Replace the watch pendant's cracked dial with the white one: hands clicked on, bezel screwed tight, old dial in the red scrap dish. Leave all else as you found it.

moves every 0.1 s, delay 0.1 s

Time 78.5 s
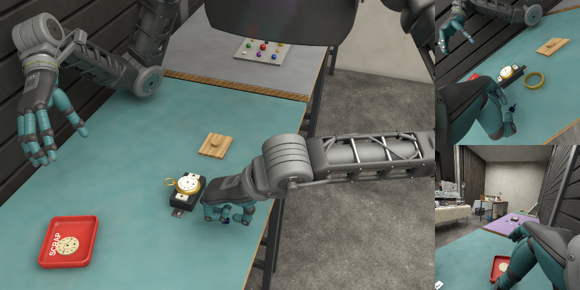C539 R432621402540584465478471407096t515488623i521606624m504606625r487607622e448645505 L504659391500600500593500462010t518471607i518435608m506456574r490460566e614608394

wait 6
L500504504
L500509507
L500511505
L500510502
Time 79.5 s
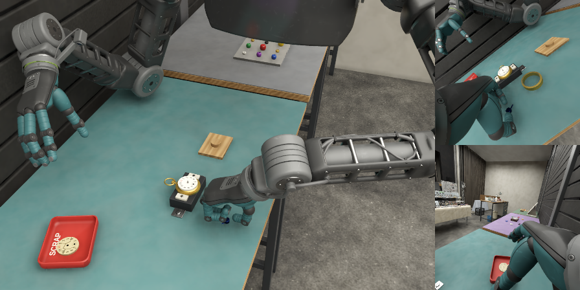C539 R432621403540584465478471407096t515488623i521606624m504606625r487607622e448645505 L504663393500600500593500462010t518471607i518435608m506456574r490460566e614610394

L500506500
hold
Li500499500
hold
L500501500
L500501500i499499501
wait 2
L500500500t500497500i500502501
Lt500495500i500504501
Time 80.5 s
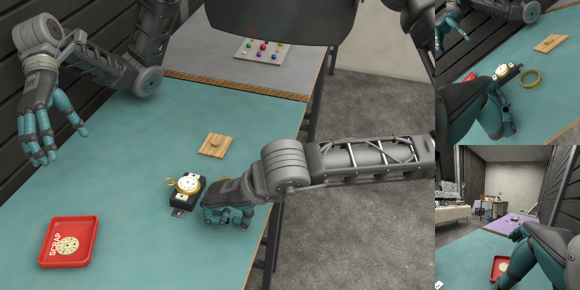C539 R432621402540584465478471407096t515488623i521606624m504606625r487607622e448645505 L504664393500600500593500462010t518471606i518436607m506456574r490460566e614610395

Li501505500
Lt500497500i501505500
Li501505500
Lt500499500i500505500
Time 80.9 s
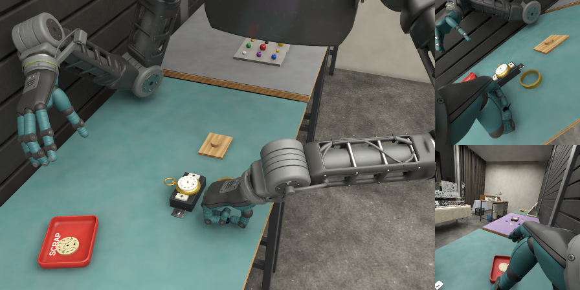C539 R432621402540584465478471407096t515488623i521606624m504606625r487607622e448645505 L504664393500600500593500462002t518466607i519441608m506456574r490460566e614610395

Lt500503500i500502500
Lt500499499i500502499m500500499
Lt501495497i501504497m500500497r500500497
Lt501492496i501507496
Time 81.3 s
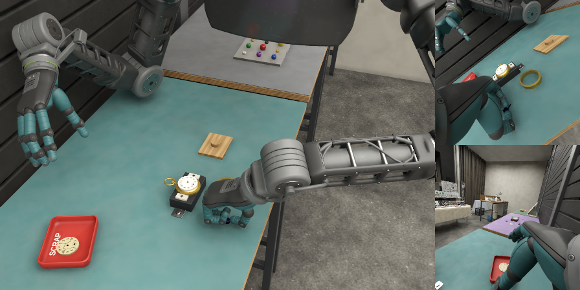C539 R432621402540584465478471407096t515488623i521606624m504606625r487607622e448645505 L504664393500600500593500462001t518466606i519443607m506456573r490460565e614610395

Lm500500497r500500497
L500497500t501492496i502508496m500500497r500500497
L500493500m500500497
L499486500m500500497r500500497
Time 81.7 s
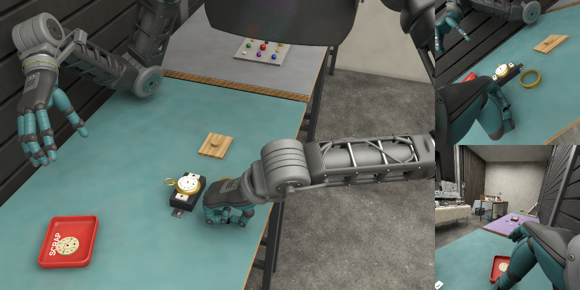C539 R432621402540584465478471407096t515488623i521606624m504606625r487607622e448645505 L504663393500600500593500462001t518466606i519443608m506456569r490460561e614610395

L498480501m500500497r500499497
L492473507
L485469514m500500497r500499498
L475475521500499500500e479495491
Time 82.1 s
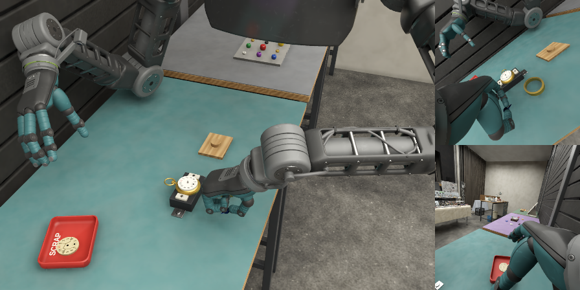C539 R432621402540584465478471407096t515488623i521606624m504606625r487607622e448645505 L501651396500600500593500462001t518466606i520443608m506456566r490459558e611607392

L468486527500498500500t501494498i500506497m500499497r500499498e471500493
L467496529500498500500t500497499i499504498e468505496
L470501528500498500500m500499499
L479506520m500500501r500500501
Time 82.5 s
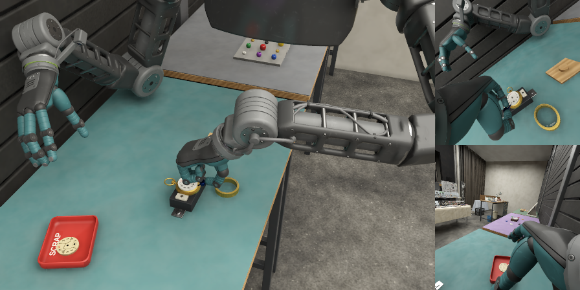C539 R432622402540584465478471407096t515488623i521606624m504606625r487607622e448645505 L489648406500600500593500464002t518466606i519443608m506455563r490458556e598609390

L489511511
L496510504
hold
hold
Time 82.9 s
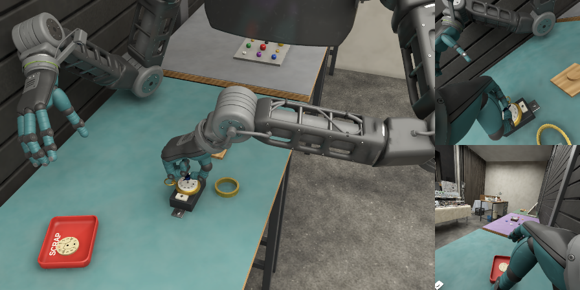C539 R432621402540584465479471407096t515488623i521606624m504606625r487607622e448645505 L484651411500600500594500465002t518466607i518443608m506455564r490458557e595611391

hold
Lt501496498
Lt501495498i501506497r500499499
Lt501496499i501505498
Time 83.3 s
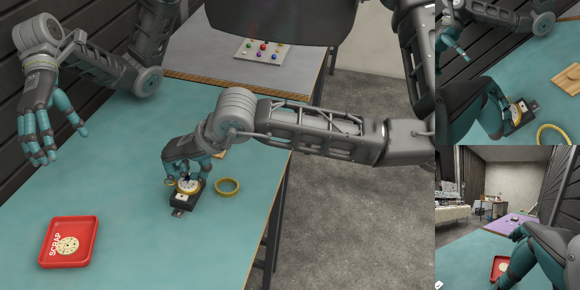C539 R432621402540584465478471407096t515488623i521606624m504606625r487607622e448645505 L484651410500600500594500465002t518466606i518443608m506455564r490458557e595611391

hold
hold
Lt500495498r500501501
hold
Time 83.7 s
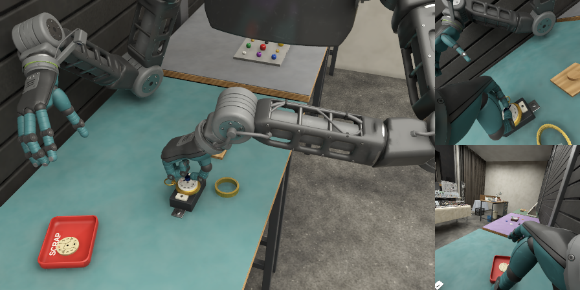C539 R432621402540584465478471407096t515488623i521606624m504606625r487607622e448645505 L484651410500600500594500465002t518466607i519444608m506455564r490457556e595611391

hold
hold
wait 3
L500501500500499500500
L499503500500498500500
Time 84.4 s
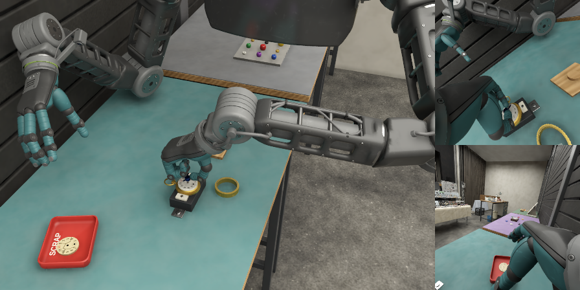C539 R432621402540584465478471407096t515488623i521606624m504606625r487607622e448645505 L484651410500600500594500465001t518466607i519444608m506455564r490458557e595611391

L499503501
L500503501
L500504500
L500505499
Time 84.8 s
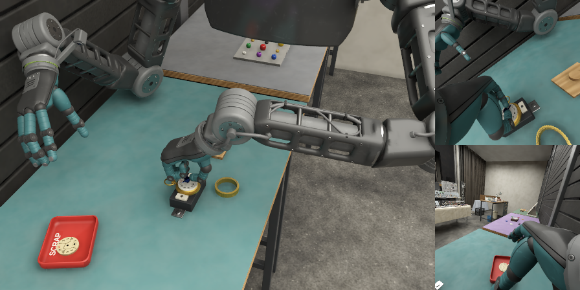C539 R432621402540584465478471407096t515488623i521606624m504606625r487607622e448645505 L484653411500600500594500467002t518466607i519444608m506455564r490458557e595611392

L500504500
hold
Li501505497
Lt501494497i501506497r500499499
Lt501493496i501507496m500500499
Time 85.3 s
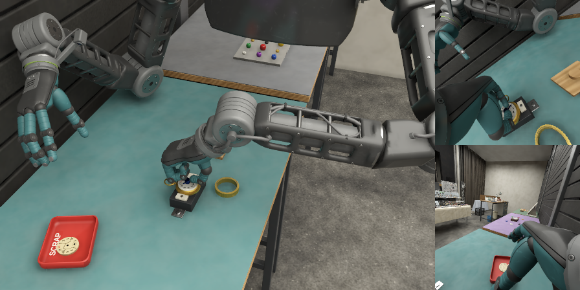C539 R432621402540584465478471407096t515488623i521606624m504606625r487607622e448645505 L484654411500600500594500467002t518466607i519444608m506455564r490457557e595612392

Lt501492496
hold
Lt500496498i500503498
Lt500501500i500499500m500500501
Lt500503500i500497500
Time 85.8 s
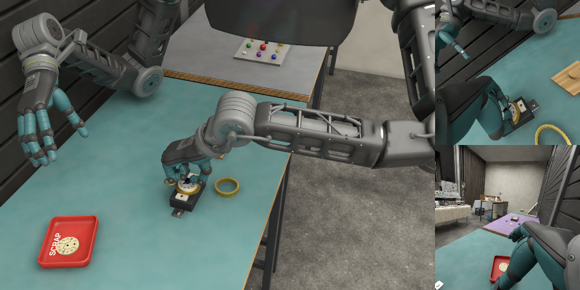C539 R432621402540584465478471407096t515488623i521606624m504606625r487607622e448645505 L484654411500600500594500467002t518467607i519443608m506456563r490457556e595612392

Lt500505501i499495500
Lt500508501i499491500m500501504r500502503
Lt500503500i499493500m500500506r500502506
Lm500501507r500503507
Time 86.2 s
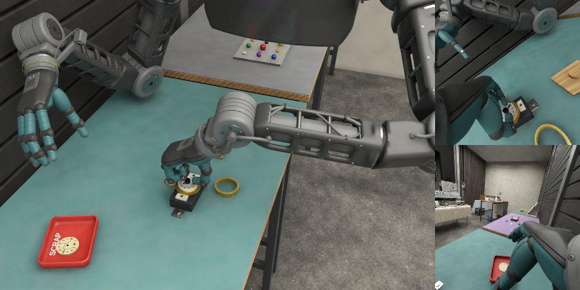C539 R432621402540584465478471407096t515488623i521606624m504606625r487607622e448645505 L484654411500600500594500467013t518473607i518435608m506456567r490459559e595612392

Lt500499499m500500506r500501506
L500496500t500499499
L500490500m500500502r500500502
L502486498502500506500
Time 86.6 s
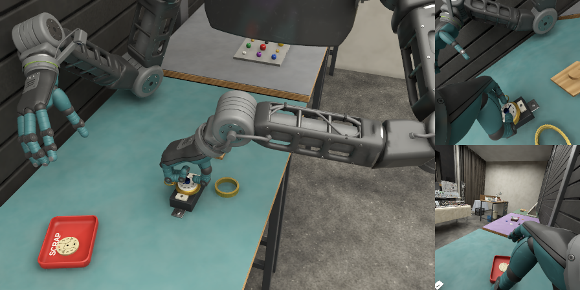C539 R432621402540584465478471407096t515488623i521606624m504606625r487607622e448645505 L484651411499600500594501467011t518472606i517434608m506457573r490460565e595611391

L505484496505500514500m500500501r500500501
L506486497506500517500
L505488497505500515500
L502493498504500509500
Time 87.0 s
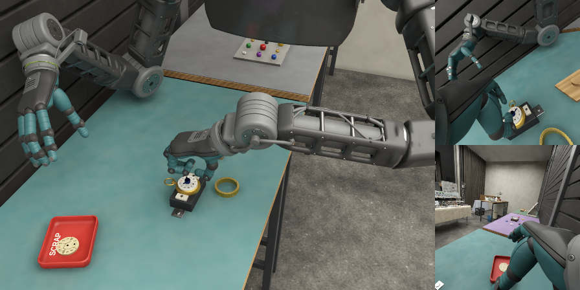C539 R432621403540584465478471407096t515488623i521606624m504606625r487607622e448645505 L486645409477597508591524468011t518472606i517434608m506457574r490460566e606613394

L500497499
L500500500500500501500
hold
hold
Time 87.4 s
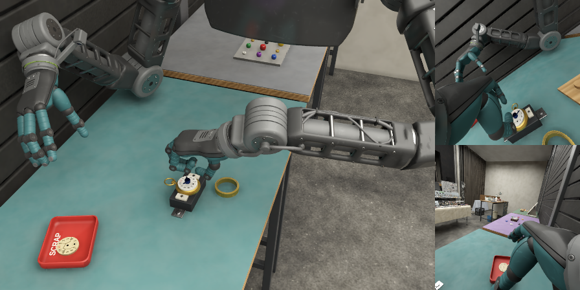C539 R432621402540584465478471407096t515488623i521606624m504606625r487607622e448645505 L486645409475597508591526468011t518472606i517434608m506457574r490460566e608614395

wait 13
Lt505498502i500497501m500500502
Lt527484502i499481509m499498518r500501508
Lt543466494i501453508m497466547r498489537
Lt541451480i504437493m498413540r495445552
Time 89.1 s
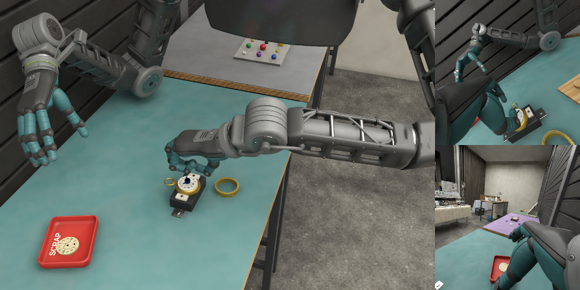C539 R432621402540584465478471407096t515488623i521606624m504606625r487607622e448645505 L486645409475597508591526468011t546457609i516411618m505452600r490461581e608614395

Lt517446469i510447480m499397505r493402524
Lt493455470m501428478r495414495
Lt488475484i505492493m501482489
Lt494492495i500504504m501500500
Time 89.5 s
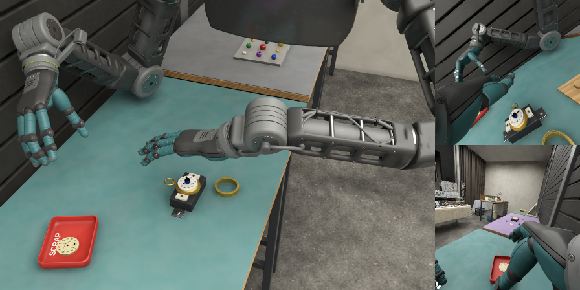C539 R432621402540584465478471407096t515488623i521606624m504606625r487607622e448645505 L486645409475597508591526468029t560399575i526359599m504351607r483362604e608614395

Lt498507506i493527521m499524514r500505503
Lt494522512i490559528m499573510r502551518
Lt483536512i493574520m501592480r506590495
Lt472543502i499563504m503569453r507583457
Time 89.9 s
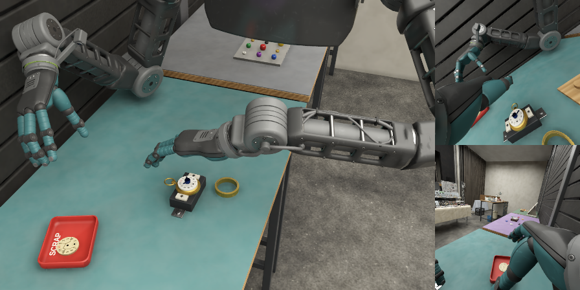C539 R432621402540584465478471407096t515488623i521606624m504606625r487607622e448645505 L486645409475597508591526468000t546425588i516427629m504442606r488437611e608614395

Lt473534495i502538496m503528461r504543449
Lt482522496i501514497
Lt491510496i500505499m500502493
Li500503499r500500496
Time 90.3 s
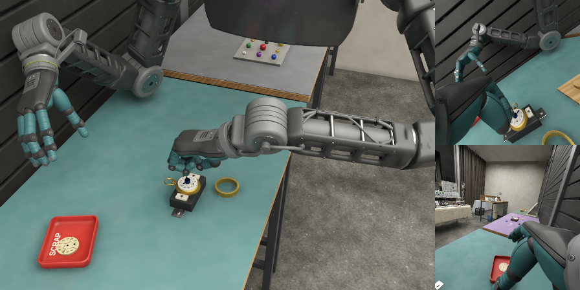C539 R432621402540584465478471407096t515488623i521606624m504606625r487607622e448645505 L486645409475597508591526468000t524454584i517450625m506456577r490460568e608614395

Lt497502498i500502499r500500498
L499503500t498501498i500501500m500500499
L499507500t499501499
L499509500
